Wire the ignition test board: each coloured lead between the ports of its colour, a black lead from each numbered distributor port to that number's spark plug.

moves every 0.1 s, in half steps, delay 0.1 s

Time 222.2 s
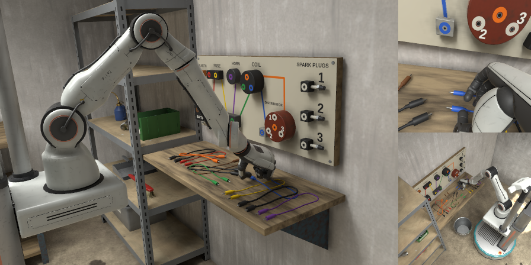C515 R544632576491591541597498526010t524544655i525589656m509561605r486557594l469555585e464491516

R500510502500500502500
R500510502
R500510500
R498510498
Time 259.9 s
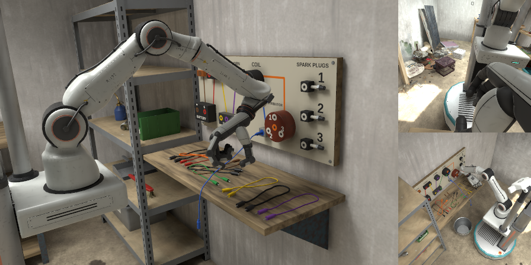C515 R521602518504589455404492474029t523532655i523602656m509562606r486557594l470555585e465496524

R532582490515534492500
R533582492515534492500
R536574501515530492500
R537564507513524492500
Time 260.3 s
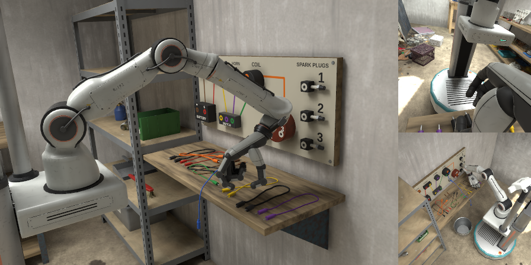C515 R528620516498593463400497500029t523532655i523602656m509562606r486557594l470555585e476509519

R533550512509514493500
R527538512507506495500
R515520510
R504506503
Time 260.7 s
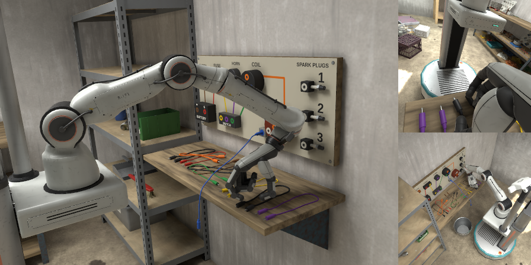C515 R535630519496595468401500510029t523532655i523602656m509562606r486557594l470555585e482521517

hold
R498500500
hold
hold
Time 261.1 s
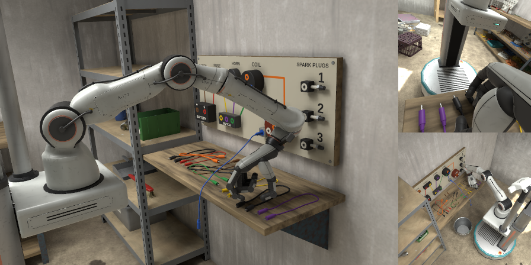C515 R535630520498595469400501509029t523532655i523602656m509562606r486557594l470555585e482521517

R498500500
hold
R498500500
hold
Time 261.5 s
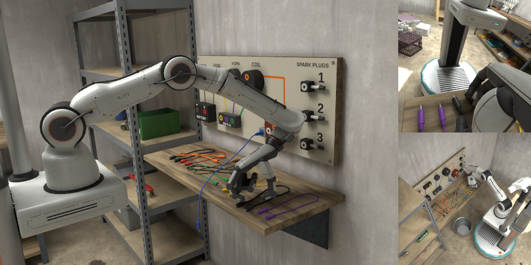C515 R535630520498595469400501509029t523532655i523602656m509562606r486557594l470555585e482521517

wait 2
R497500496
R493502491
R491502489500498500500
R491502489
R493502491500498500500
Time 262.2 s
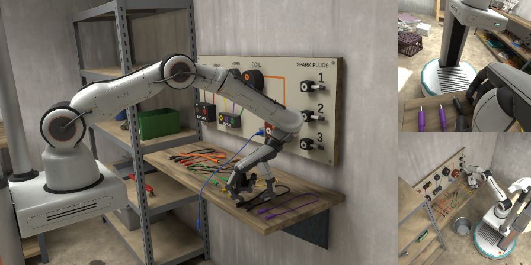C515 R534631519498595469400501509029t523532655i523602656m509562606r486557594l470555585e482520517

R491502489500498502500
R493504491
R493506491500498500500
R495506491500496500500
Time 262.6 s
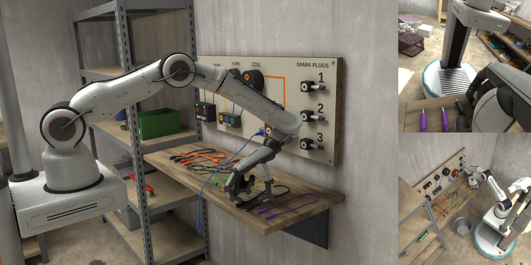C515 R533631517498595469400500507029t523532655i523602656m509562606r486557594l470555585e481519516

R495508491
R497510494500498500500
R499510496
R499510496
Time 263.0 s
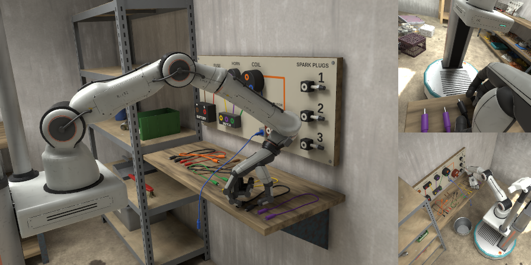C515 R532633516498595468400500505029t523532655i523602656m509562606r486557594l470555585e481519516

R499510496
R499510496
R498510498
R498512498
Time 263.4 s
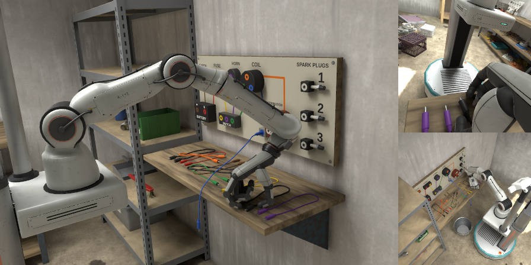C515 R532635516498595468400500505029t523532655i523602656m509562606r486557594l470555585e482521516

R498512498
R498498498i500500501
hold
hold
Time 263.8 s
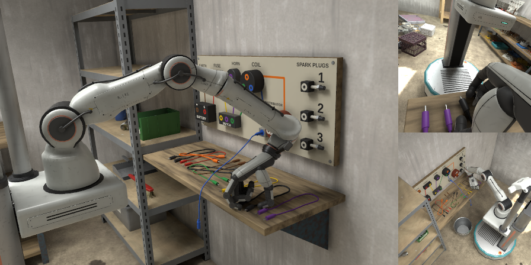C515 R532636516498595469400500505028t524532654i523602656m509562606r486557594l470555585e482521516

hold
hold
hold
Rt500508500i500495500
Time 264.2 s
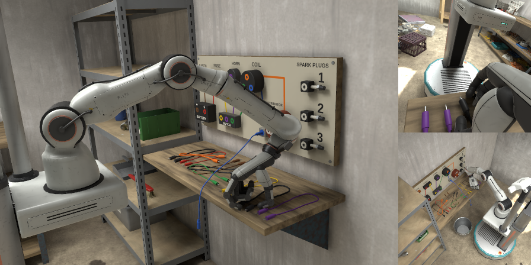C515 R532636516498595468400500505028t524532655i523601656m509562606r486557594l470555585e482521516

hold
Ri501495500
Ri501495500
Ri501495500
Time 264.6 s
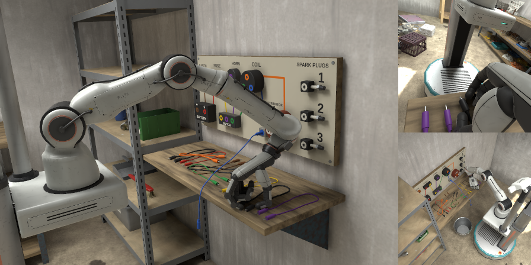C515 R532636516498595468400500505018t524539655i524596656m509562606r486557594l470555585e482521516

Ri500495500
Rt501502500i500495500
Rt501503500i501495500
Rt501503500i501495500
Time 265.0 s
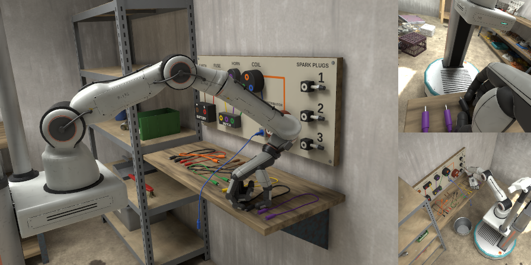C515 R532636516498595468400500505014t524541655i525590657m509562605r486557594l470555585e482521516

Rt500503500i500495500
R499502496t500499500i500495500
Rt500503498i500496498m500500499r500500499
R499504496t501512495i502489494m500500496r500501496l500501497
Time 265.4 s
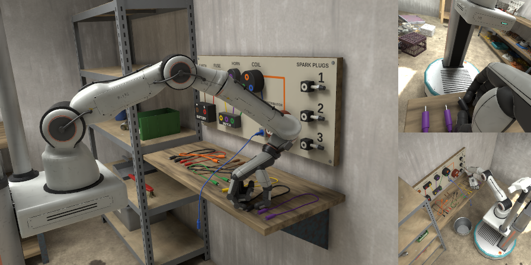C515 R532636516498595468400500505010t524542655i525586657m509562605r486557594l470555585e482521516

Rt502521491i503483490m500499495r500500496l501500496
Rt502519492i503483491m500500495r500500496l501501496
Rt502516494i503484492m500500495r500500496l501501496
Rt502511497i502488495m500500495r500500496
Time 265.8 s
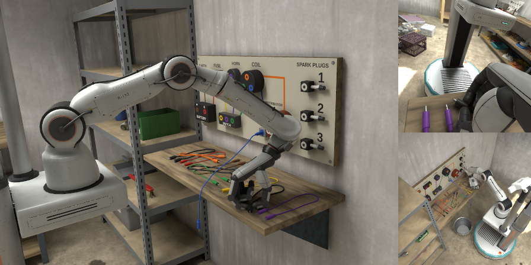C515 R532636515498595468400500505000t524550651i526580654m509561600r486557589l470556580e482521516

R498502498t502507499i501492497m500500496r500501496l500501497
Rt502506498m500500496r500501496l500501497
Rt503509497i502489495m500500496r500501496l500501497
Rt503512495i503487493m500500496r500501496l500501497
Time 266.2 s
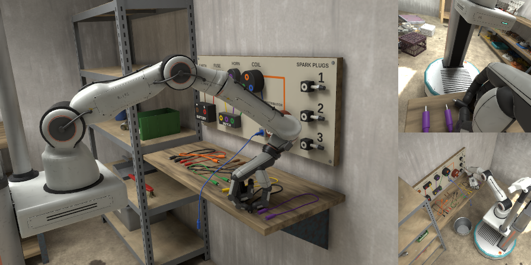C515 R532636515498595468400500505000t524550653i526581655m509561594r486558584l470558576e482521516

R498502498t503515494i503485492m500501497l500501497
Rt503517493i503483490m500502498r499501498
Rt503519491i503480488m500502498r499502498l500501498
Rt504520490i504479487m500502498
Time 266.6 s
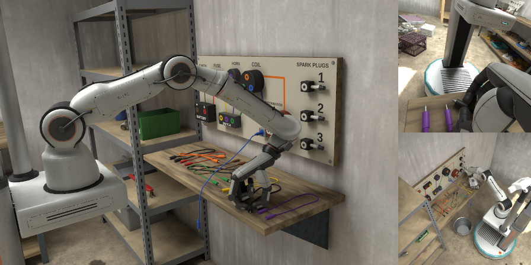C515 R532636515498595468400500505000t524551652i526580655m509563590r486559581l469559573e482521516

Rt505523490i505477487r500502499
hold
hold
hold
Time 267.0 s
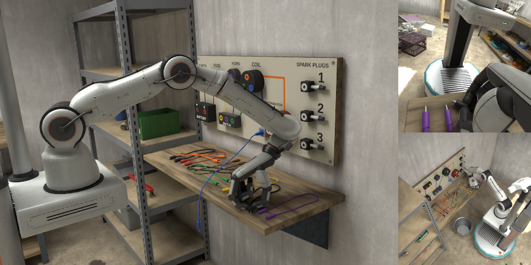C515 R532636515498595468400500505000t523551653i526579656m509564589r486561579l469560572e482521516

R498482498
R500462498502496500500
R504454501509488495500
R508458503513480492500t505520490i504481488r499501499
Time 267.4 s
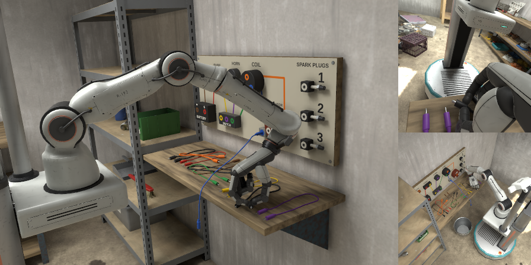C515 R533631516500595470400500503000t523551653i526579656m509564589r486561579l469560572e481518516

R512466504517476490500t505515493i503484491m500501498r499502497l500501498
R514474504519472490500t504511496i502488494
R516480504520472489500t505514494i503486492m500500499r500501499l500500499
R517482506520470489500t504511495i503489493l501499501
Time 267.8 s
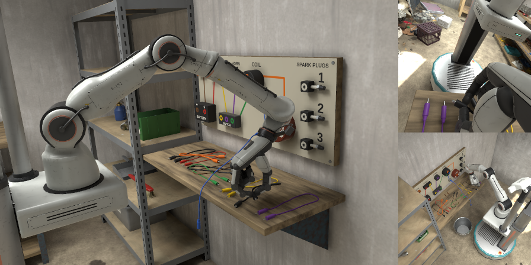C515 R537624518513598486402511482001t524550654i526579656m509565587r485562577l468561570e474504515

R519482507520470489500m500499501r500500501
R520482505520470489500t503514494i502486492
R520482505520470487500t503511495i501488493
R519482507520470487500t503514494i502486492m500500501
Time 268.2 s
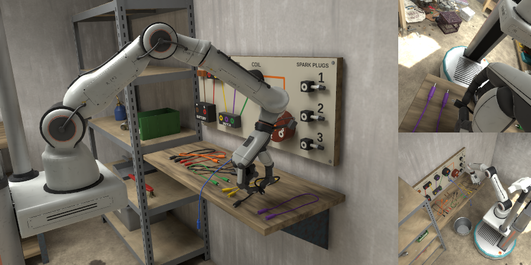C515 R541621521522598502409521465000t524550654i526579656m509564588r486562578l468560571e470498513

R519482507520472489500t504517493i503484491l501500501
R522482505520472489500t504519491i503482489r500499501
R522484503522470489500
R522484505522470489500
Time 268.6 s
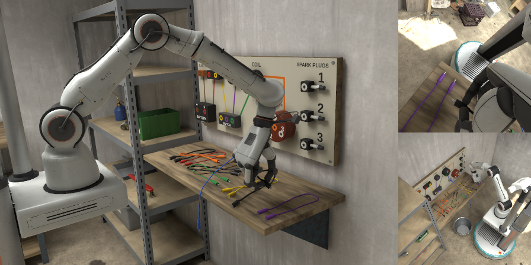C515 R546617524528593522421535450000t524551654i527579656m509564589r486561579l469560572e466492510

R522484505520470487500t504516493i500483490r500500499
R522484505520470487500t505519491i500481488
R522484505520472489500t505521489i498479486
R524486505522470489500t507525486i496479485
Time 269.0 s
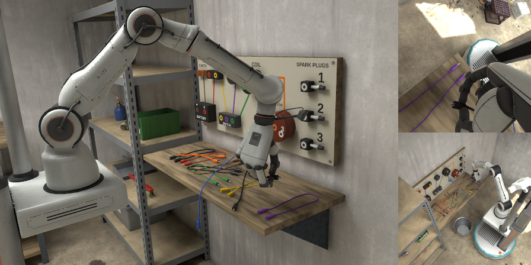C515 R551613527528586543437550440000t523550654i532578656m509564589r486561579l469560572e462488507

R524486505522470487500t507524487
R522486505520472487500i504478485
R524484505520472487500
R524486505520470489500
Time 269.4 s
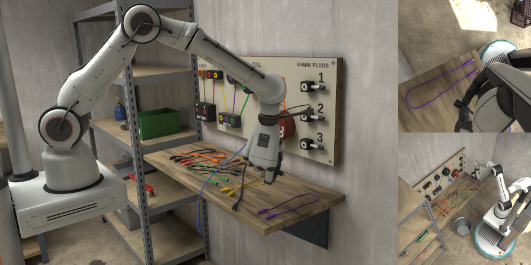C515 R556609530524576561456564437000t525550654i526579656m509564589r486561579l469560572e462487503

R526486505522470489500
R525486507522470487500
R525486507522472487500t506522488i504480487
R523486507520472487500t506524487i505478486
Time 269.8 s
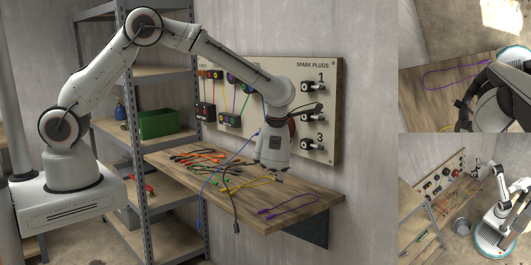C515 R561606533514563576476577440000t525550654i526579656m509564589r486561579l469560572e464489499

R523488507520472487500i505478485
R523488507522470487500
R519488509522470489500t506522488i505481487
R513488508520472489500t506520490i504483489
